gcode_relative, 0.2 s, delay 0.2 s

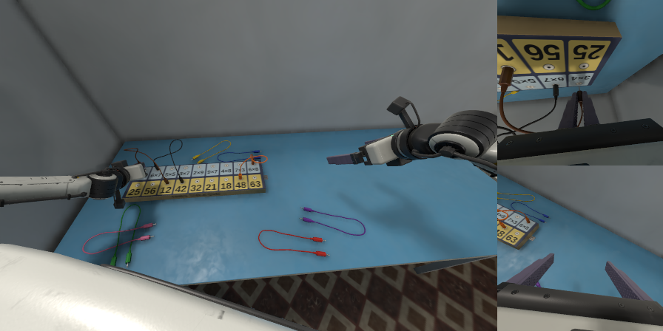R 594 -201 227, 61 24 -76, 54 -82 18, 128. L 482 572 74, 70 42 -57, -51 86 0, 12. Base. Head 14 48. Camera 146 19 589, 65 16 -74, 24 -97 0

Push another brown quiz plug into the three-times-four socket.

T2 G91 G1 X-0.7 Y-0.2 Z-4.7 A0.0 B0.0 C0.0 S0.0
